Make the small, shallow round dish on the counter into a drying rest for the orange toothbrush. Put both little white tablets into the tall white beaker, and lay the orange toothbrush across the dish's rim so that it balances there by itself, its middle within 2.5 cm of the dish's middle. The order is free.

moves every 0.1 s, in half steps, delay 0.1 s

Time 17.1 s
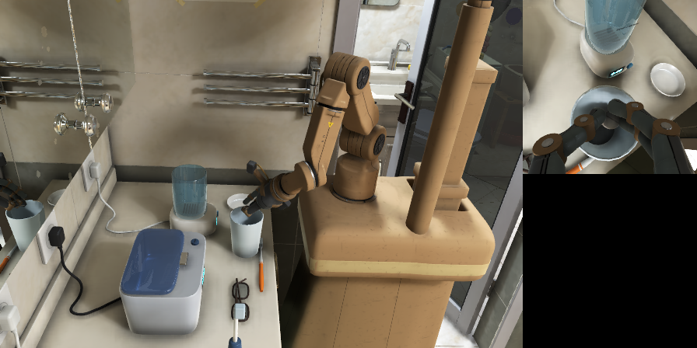C530 R499652476445569547547479586006t500489621i510505621m490514624e544565469

Rt500502499
R498504502
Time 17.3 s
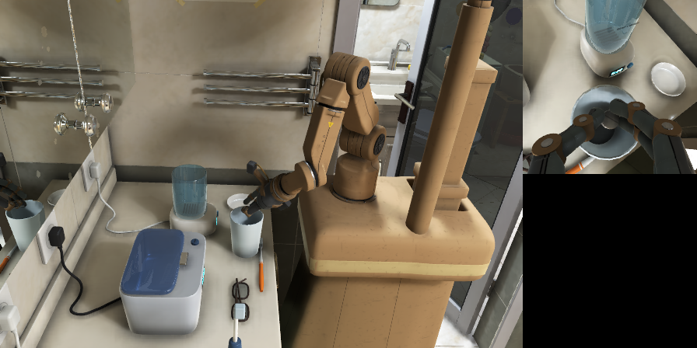C530 R499652476445569547547479586008t500488622i510507621m490514624e544565469

R495514506t500504499m500493498
R493526511t500503499m500495498
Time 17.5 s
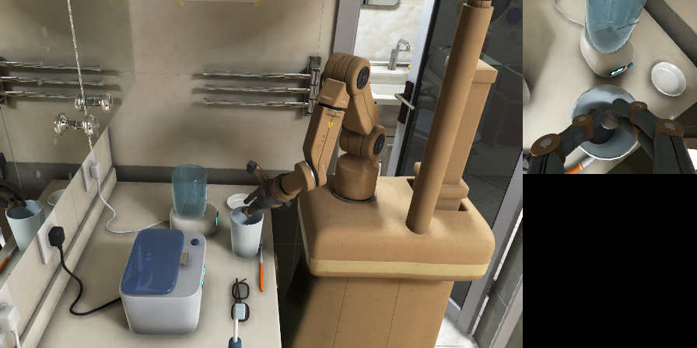C530 R499653476445570547547479586009t500487622i510508621m490513624e544565468

R493528509t500501500m500498500
R495522506t500499500m500501500
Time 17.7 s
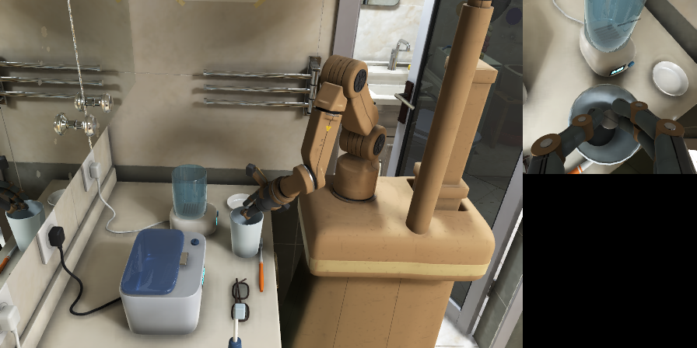C530 R498655477445569547547479586010t500487622i510509622m490513624e542567467

R498512502i500501500m500501500
R500504502t500498500i500502500m500502500
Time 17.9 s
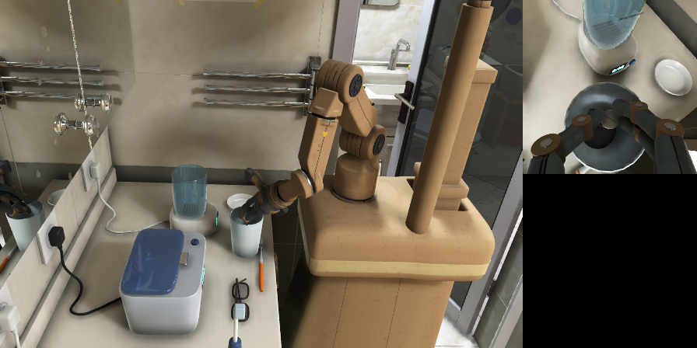C530 R498658477445570547547479586010t500486622i510509622m490514624e541569466

Rt500497500i500503500m500503500
Rt500496500i500504500m500504500
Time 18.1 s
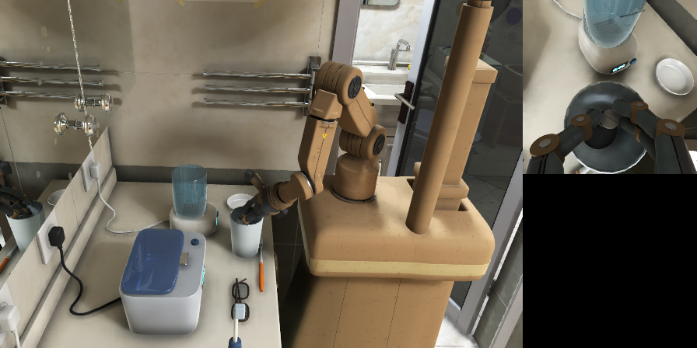C530 R498659477445570547547479586012t500486622i510509622m490515624e540569466

Ri500505501
Ri500505501m500501499
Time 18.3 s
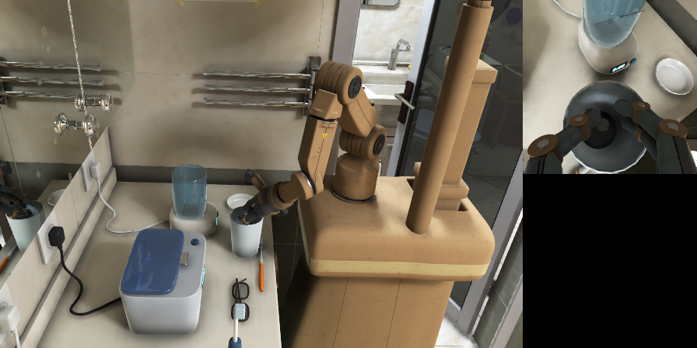C530 R498659477445570547547479586016t500483622i510511622m490517624e541569466

Ri500504501
Ri500503501
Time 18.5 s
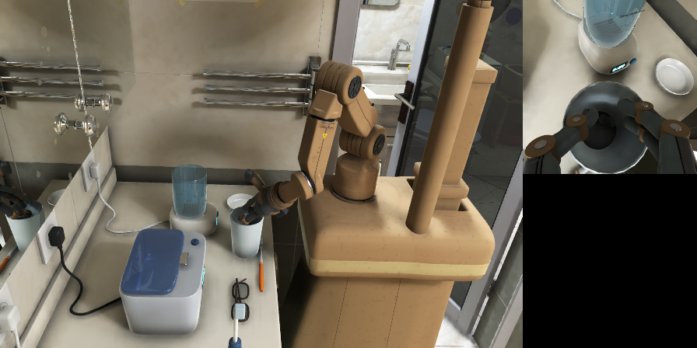C530 R498658477445570547547479586020t500482622i510514622m490518624e541569466

hold
hold
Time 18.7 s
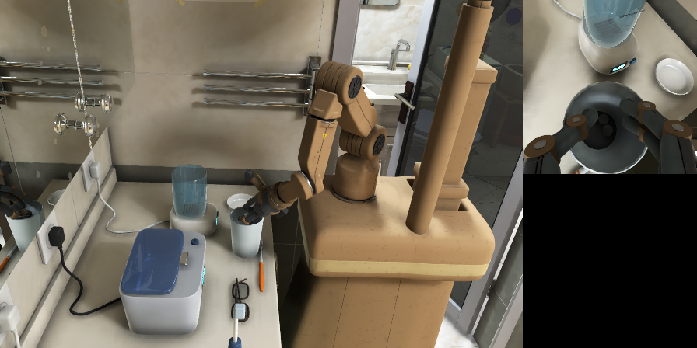C530 R498658477445570547547479586021t500482622i510516623m490518623e541569466

Ri500501500
R498498502
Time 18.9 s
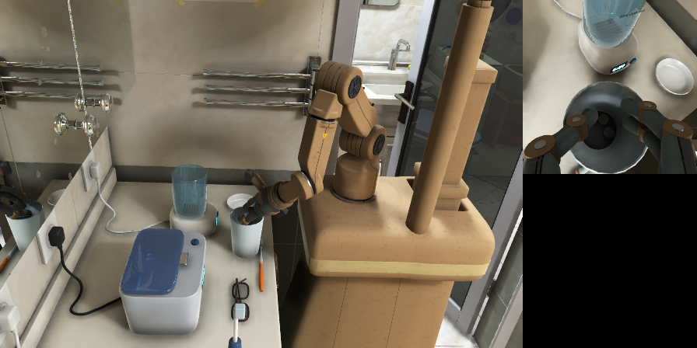C530 R498658477445570547547479586021t500482622i510517623m490518623e541569466

R500484500
R500468496498498502500
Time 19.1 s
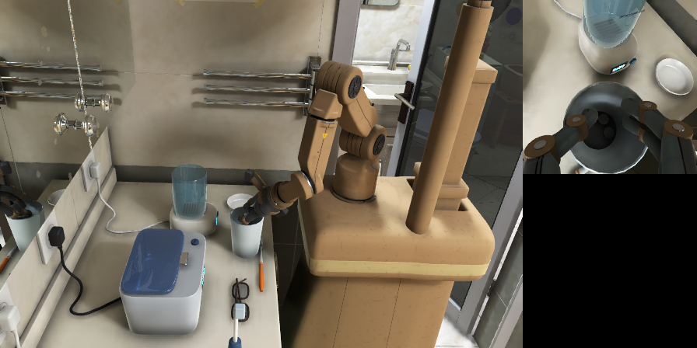C530 R498658477445570547546479586021t500482622i510517623m490518623e541569466

R497456488491488505500
R494448479485480508500
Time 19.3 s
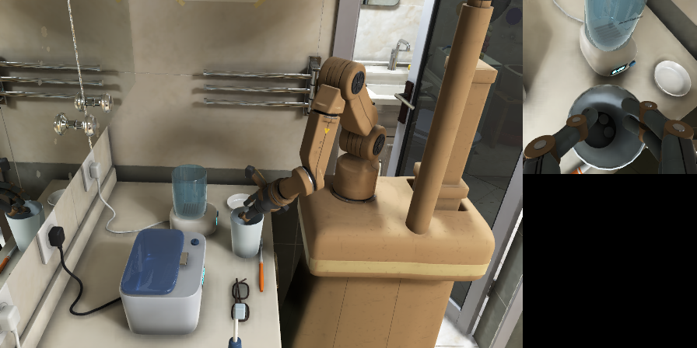C530 R498655477445570546546480586021t500482622i510517623m490518623e543566468

R489452471483472508500
R486460464485468506500
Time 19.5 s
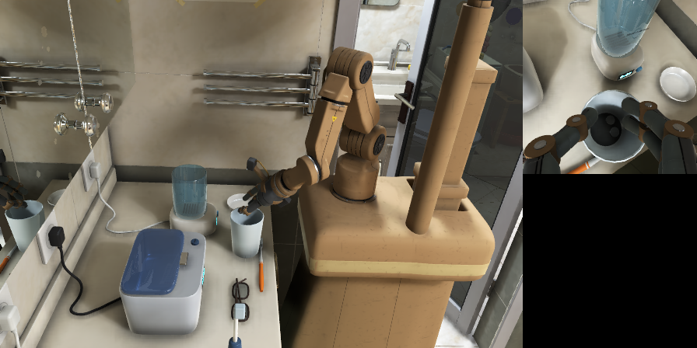C530 R497649474439570537540486591021t500482622i510517623m490518623e547562473

R484468462487466507500
R484474462489464505500
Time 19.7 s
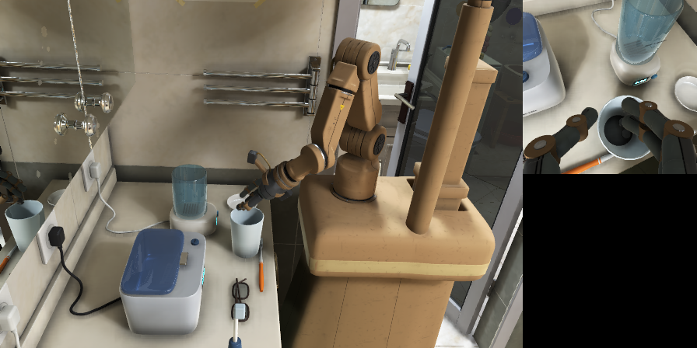C530 R496644470434570526528492596021t500482622i510517623m490518623e551559477

R484478460494464503500
R484484460496464502500
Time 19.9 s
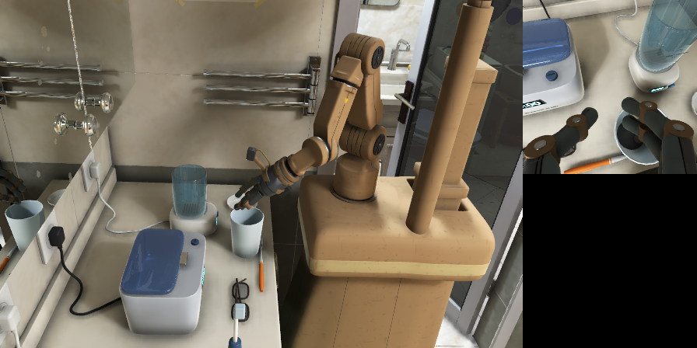C530 R494641465430570513515497599021t500482622i510517623m490518623e553558481

R484488462498462500500
R486494462502462500500
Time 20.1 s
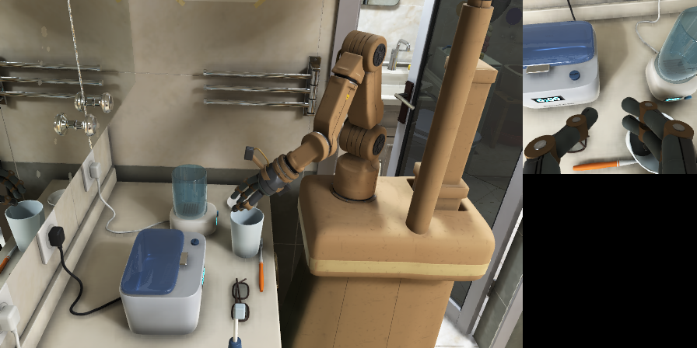C530 R492640460428569503502498600021t500482622i510517623m490518623e554557482

R488500464504462498500
R491508469506464497500
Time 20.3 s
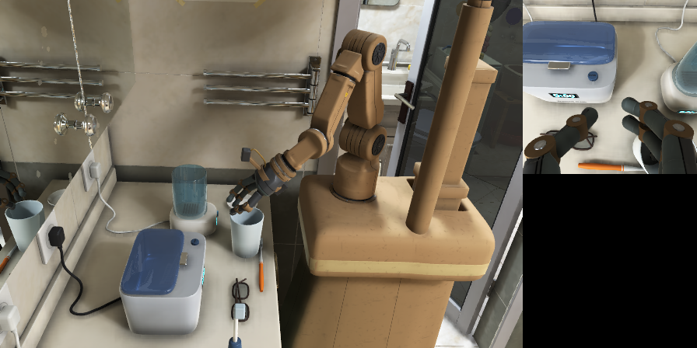C530 R491639455428569493487497599021t500482622i510517623m490518623e554557483

R499516476509466493500
R504524484513466491500
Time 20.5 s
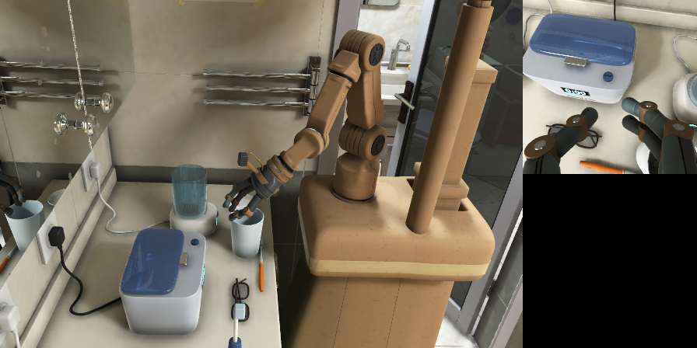C530 R490640451431571485473495596021t500482622i510517623m490518623e553557483

R509528495515466490500
R512530503515468488500
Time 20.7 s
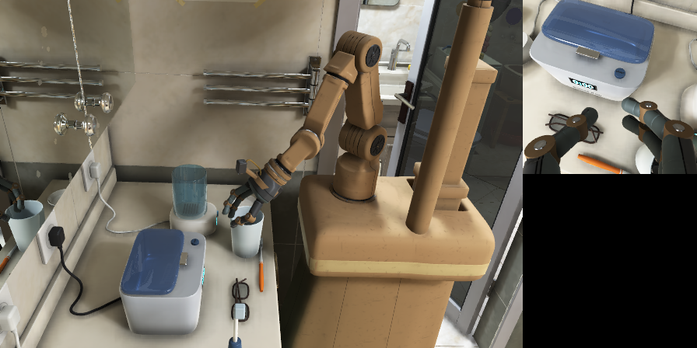C530 R491642449436574480461491592021t500482622i510517623m490518623e551558482

R513530508515468488500
R511530509515468488500
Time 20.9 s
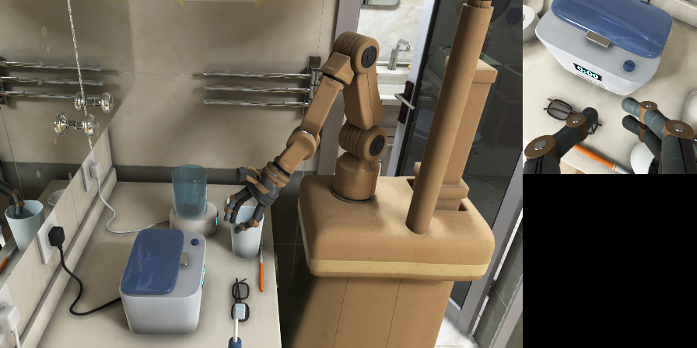C530 R492646449442578477449487585021t500482622i510517623m490518623e550558482

R511530509518470486500
R513528511517470488500
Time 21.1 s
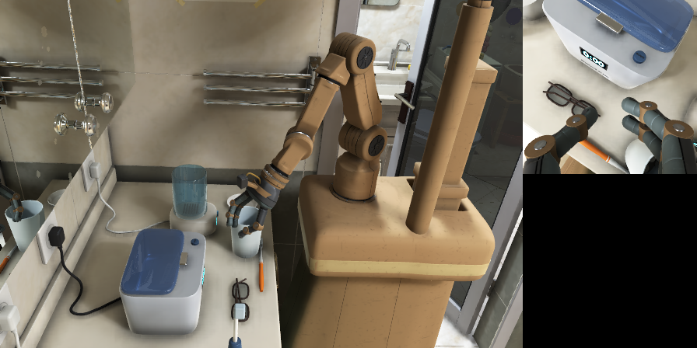C530 R494649450449582475439485577021t500482622i510517623m490518623e548559482

R511524511515472490500
R511522511515474490500
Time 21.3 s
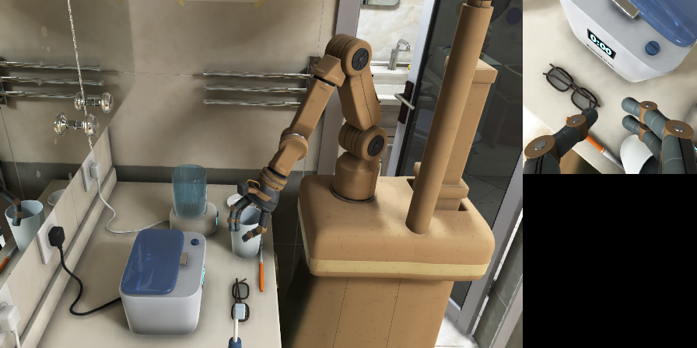C530 R496652451456586476429483569021t500482622i510517623m490518623e546560482

R511524511515472488500
R511526509515470488500
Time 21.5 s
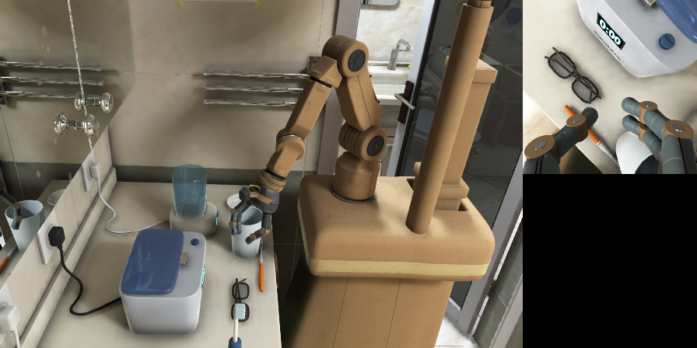C530 R497655452461589477422482560021t500482622i510517623m490518623e544560481

R511528511517470490500
R511528511517470490500
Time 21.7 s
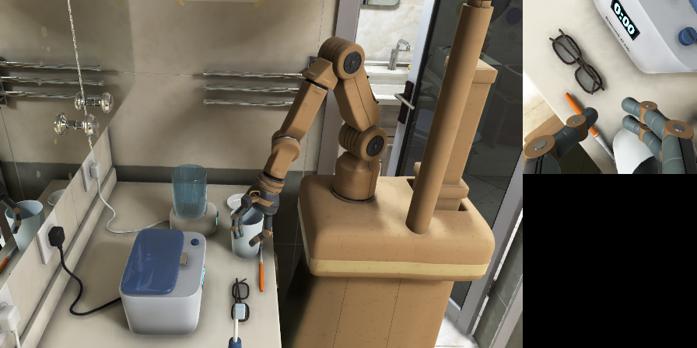C530 R499658452468592478415483550021t500482622i510517623m490518623e542561481

R511528511517470490500
R513528511519468490500
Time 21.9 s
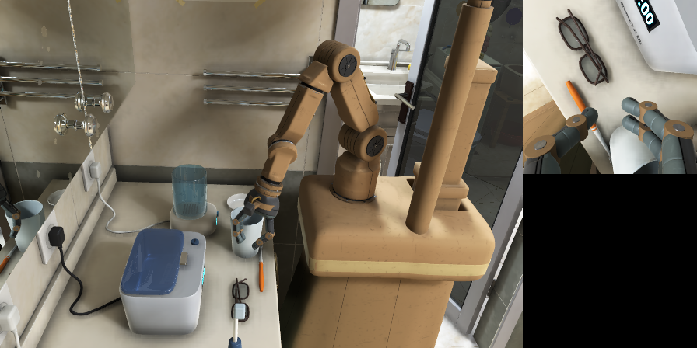C530 R500661453474595481409483538021t500482622i510517623m490518623e540563480

R513528509519468488500
R511528509519470488500
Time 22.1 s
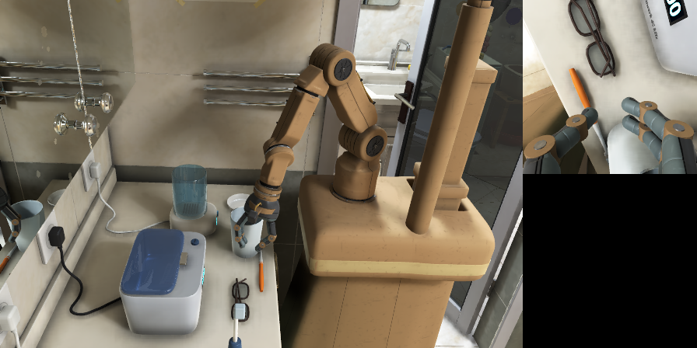C530 R502664455480597485405484525021t500482622i510517623m490518623e538564478

R513530509519470490500
R515532510517470490500
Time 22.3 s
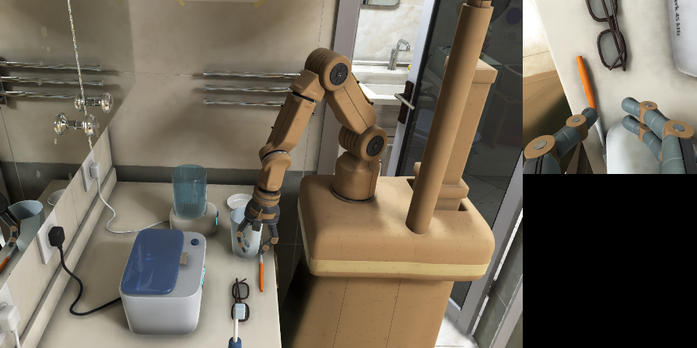C530 R503668456486599491402487513021t500482622i510517623m490518623e535567476

R515534510513478491500
R515534510507490495500
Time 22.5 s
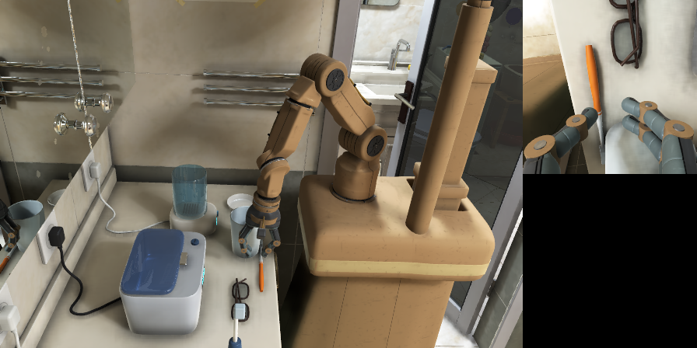C530 R505671456491599496400491500021t500482622i510517623m490518623e533569474

R509522507
R504508502500500500500
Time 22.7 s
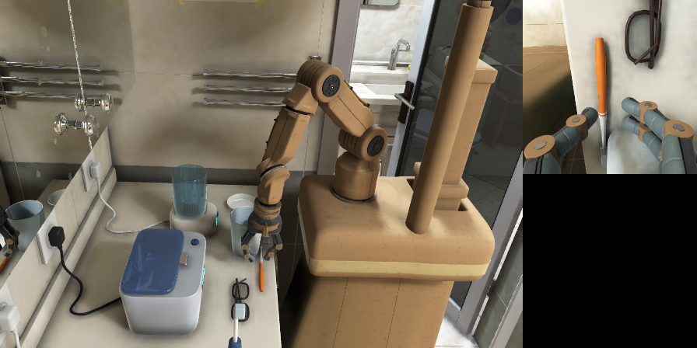C530 R507675457493600499400493496021t500482622i510517623m490518623e532571472

hold
hold
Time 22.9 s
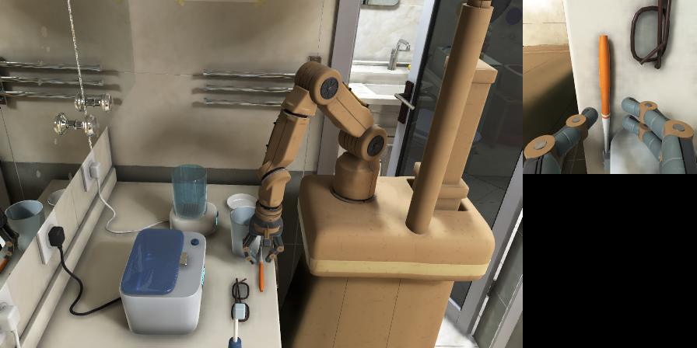C530 R508676458493600499400493496021t500482622i510517623m490518623e531572472

R500514502500502500500
R502528504500506500500
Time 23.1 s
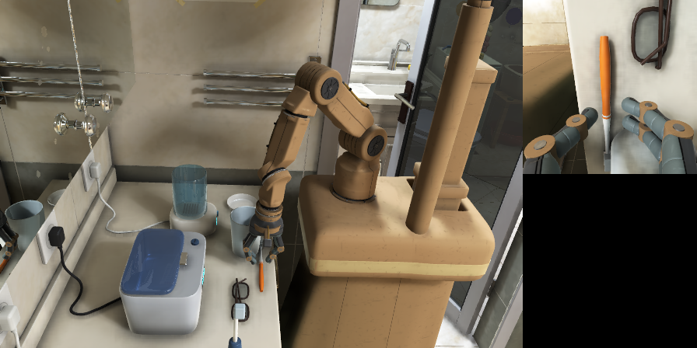C530 R508676457493600499400493496021t500482622i510517623m490518623e531572472

R502528504
R500524502500502500500t500503500i500498500m500498500
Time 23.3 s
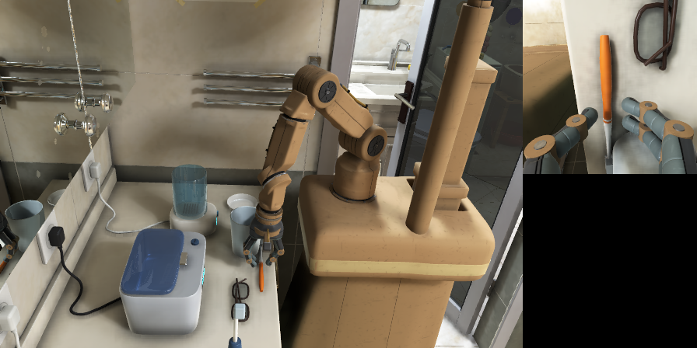C530 R508679458493600500400493498021t500482622i510517623m490518623e530574470

R500520502t500505500i500496500m500495500
R500514502t500505500i500496500
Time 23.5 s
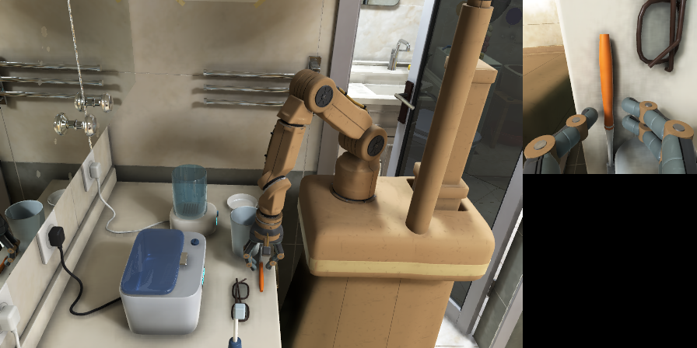C530 R508682458493600500400493498021t500482622i510517623m490518623e528576469

R498508502t500505500i500496500m500495500
Rt500505500i500495500m500495500
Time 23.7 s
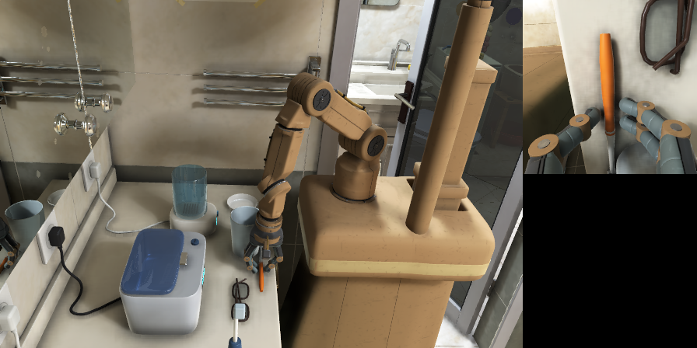C530 R508684458493600500400493498015t500485622i510515623m490515623e527577469

Rm500495500
Rt500503499i500499500m500498500
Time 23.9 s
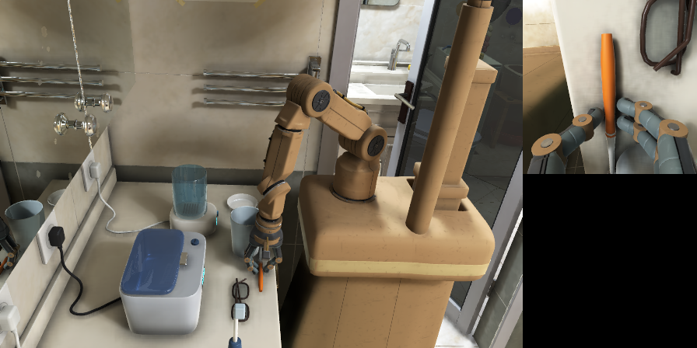C530 R508684458493600500400493498010t500488622i510513623m490512623e527578469

Rt500507497i500496498m500495498
Rt500512494i500492496m500492496
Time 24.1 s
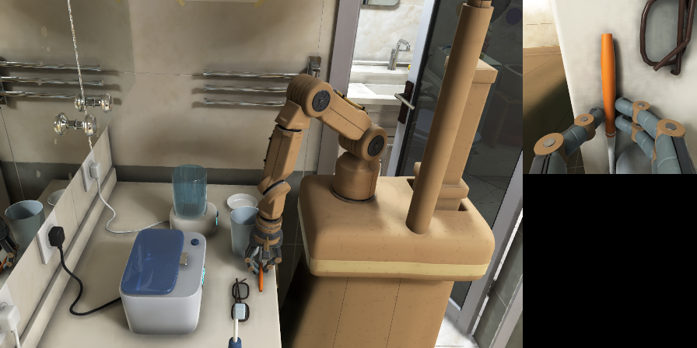C530 R508684458493600500400493498009t500488623i510512623m490511624e527577469

Rt500513494i500490496m500490496
Rt500513494m500490496
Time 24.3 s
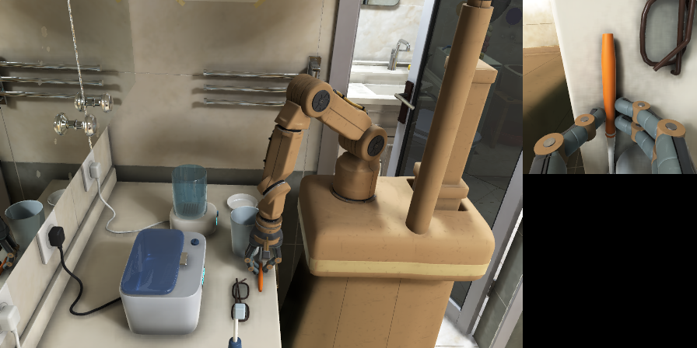C530 R508684458493600500400493498007t500490622i510511623m490511623e527578469

hold
hold
R504488502
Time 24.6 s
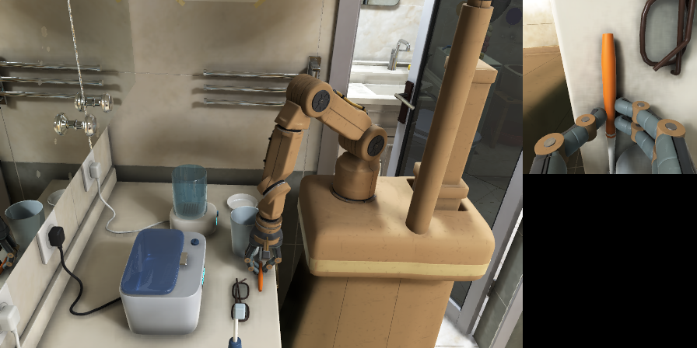C530 R508684458493600500400493499006t500490622i510511622m490510623e527578469

R510474503
R514464504
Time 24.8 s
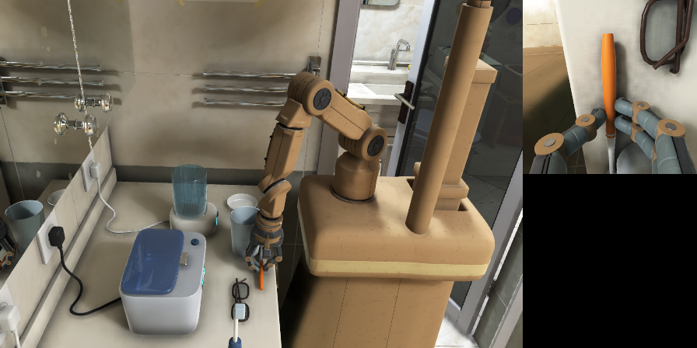C530 R509682458493600500400493498006t500490622i510511622m490510623e528577469

R515456506
R515444506
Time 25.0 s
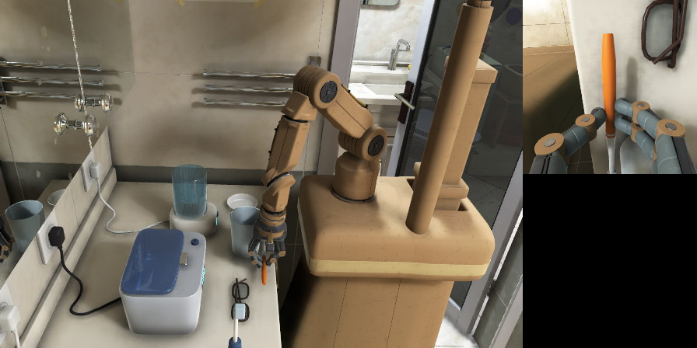C530 R511678458493600500400493498006t500490622i510511622m490510623e531573470

R515434508500498500500
R513430511500494500500
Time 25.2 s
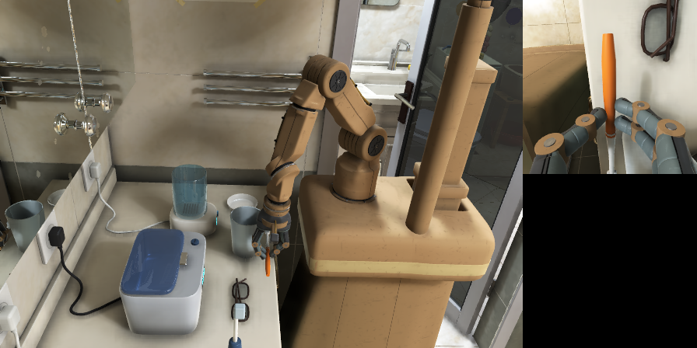C530 R512671459492600500400492498006t500490622i510511622m490510623e535568473

R508426517500492498500
R499420524500492498500
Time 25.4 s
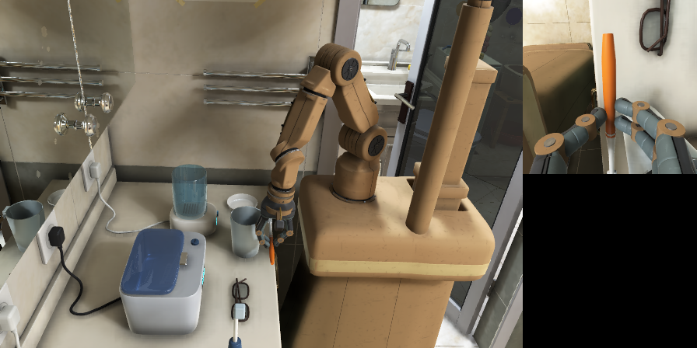C530 R514663460492600499400492496006t500490622i510511622m490510623e541563477

R489416531500488500500
R477424544502484500500
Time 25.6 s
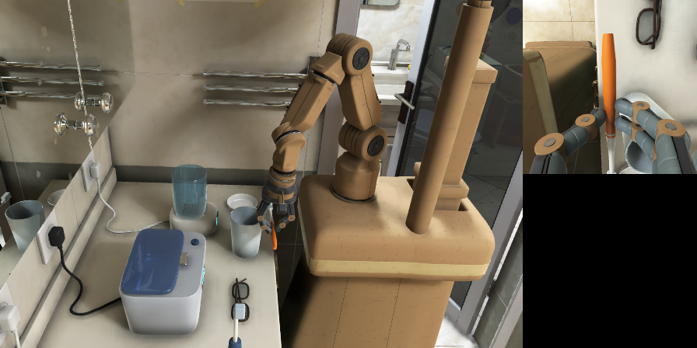C530 R514654463492600499401492492006t500490622i510511622m490510623e547559482

R466436555502484498500
R456458566502482498500
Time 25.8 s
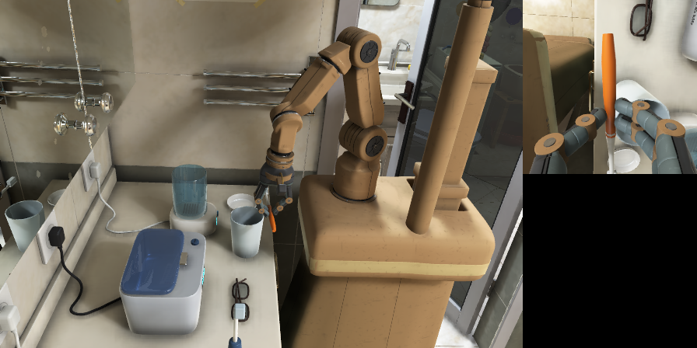C530 R511646468492600498401492486006t500490622i510511622m490510623e552557487

R454480573502478500500
R455498578502476500500
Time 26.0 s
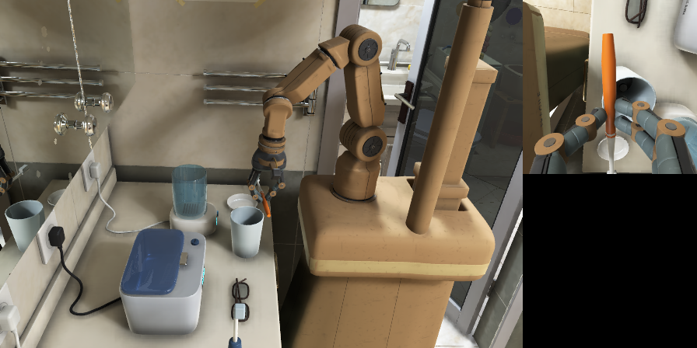C530 R507642475493600498403493479006t500490622i510511622m490510623e553556490

R459514582502476500500
R462530584502474500500
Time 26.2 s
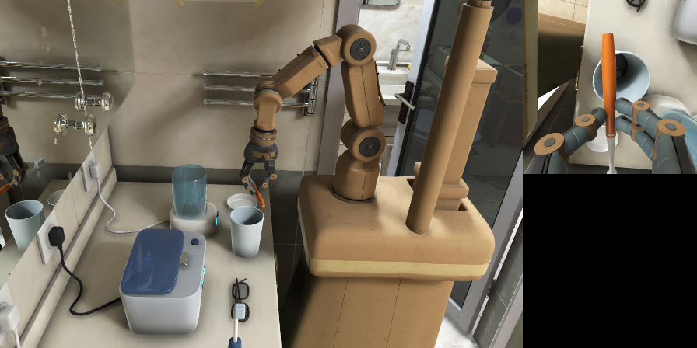C530 R502642483494600497405493470006t500490622i510511622m490510623e551557492

R468542587502470500500
R476550588502468502500
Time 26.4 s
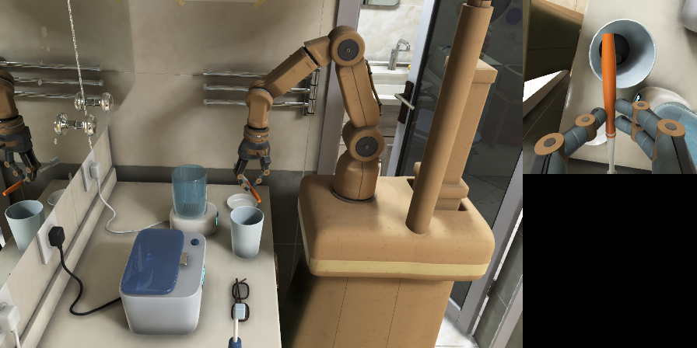C530 R499646492494600496409493460006t500490622i510511622m490510623e546558494

R482558589502468502500
R488566589502470500500
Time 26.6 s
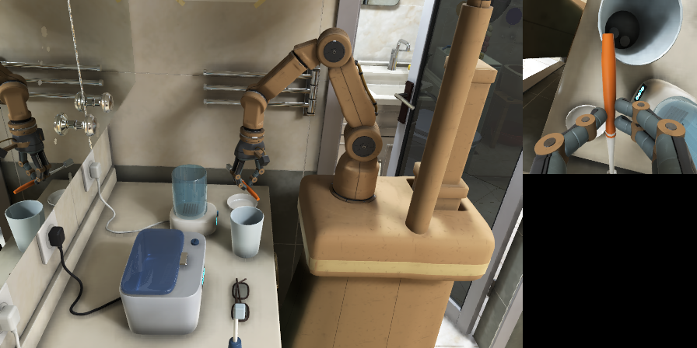C530 R497652501494600495414492449006t500490622i510511622m490510623e541560497

R494570586502472500500
R501568579502476502500
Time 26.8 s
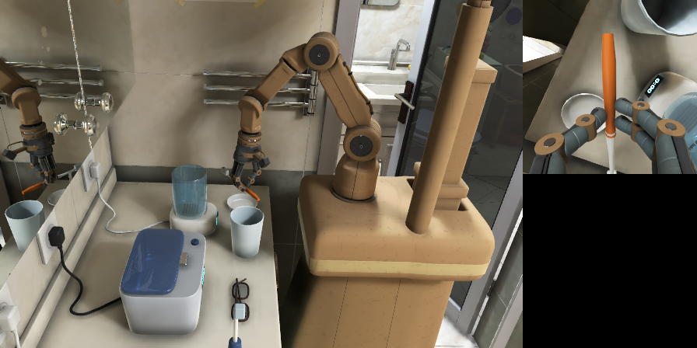C530 R496659511495600494420492440006t500490622i510511622m490510623e536564502

R505562567502482500500
R505550549
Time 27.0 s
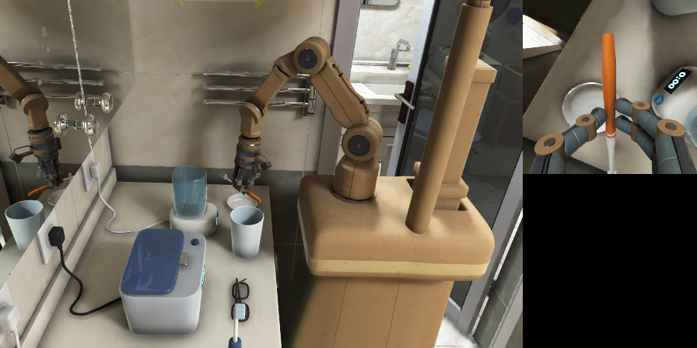C530 R496666519495600494426492434006t500490622i510511622m490510623e531568508

R503538530
R502522516
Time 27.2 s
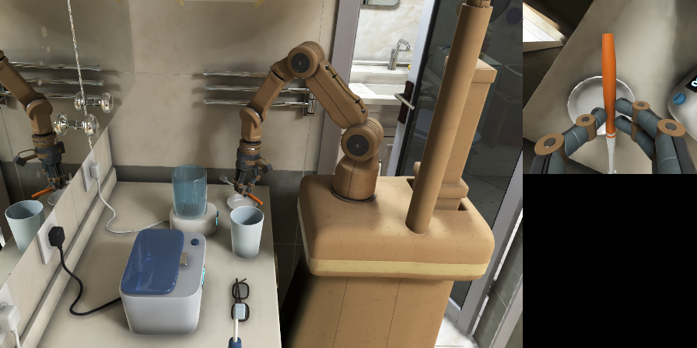C530 R497671523495600494427492432006t500490622i510511622m490510623e529571512

hold
hold
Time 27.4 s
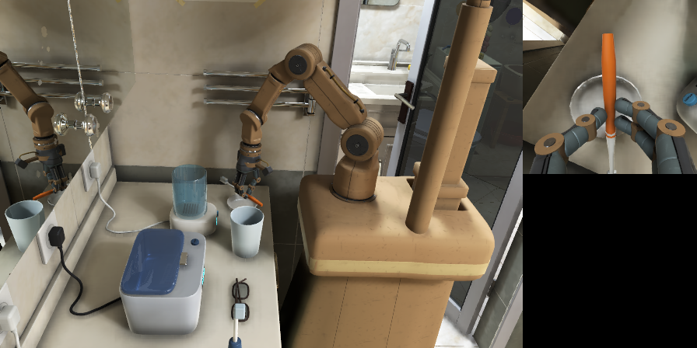C530 R497673524495600494427493432006t500490622i510511622m490510623e527573514

hold
R500508498502500502500
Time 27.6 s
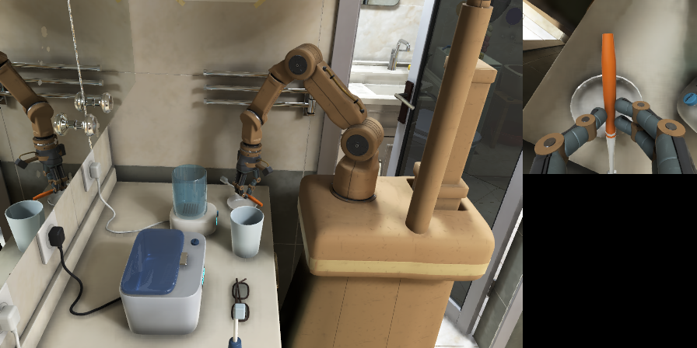C530 R497673524495600494427493432006t500490622i510511622m490510623e527573514

R502516496
R504520498
